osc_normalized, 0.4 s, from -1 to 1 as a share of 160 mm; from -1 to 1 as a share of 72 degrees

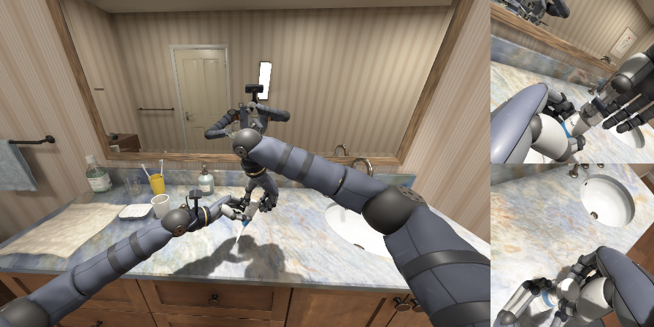R 571 -4 1101, 1 33 -94, 37 -88 -31, 29, tips 16 24 124, 21 68 125, 4 67 125, -12 62 122, -28 64 109. L 571 14 1062, -1 -94 -34, -100 4 -8, 28, tips 15 -24 124, 19 -67 126, 4 -68 125, -12 -68 122, -28 -65 110. Camera 143 5 1433, 91 5 -41, 5 -100 0

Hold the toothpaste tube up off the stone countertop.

[0.003, 0.000, 0.001, 0.000, 0.000, 0.000, 0.21, -0.004, -0.079, 0.008, 0.003, 0.066, 0.008, -0.001, 0.037, 0.002, 0.000, 0.034, 0.000, -0.001, 0.029, 0.000, 0.000, 0.000, 0.000, 0.000, 0.000, 0.000, 0.73, 0.000, 0.000, 0.000, 0.000, 0.000, 0.000, 0.000, 0.000, 0.000, 0.000, 0.000, 0.000, 0.000, 0.000, 0.000]
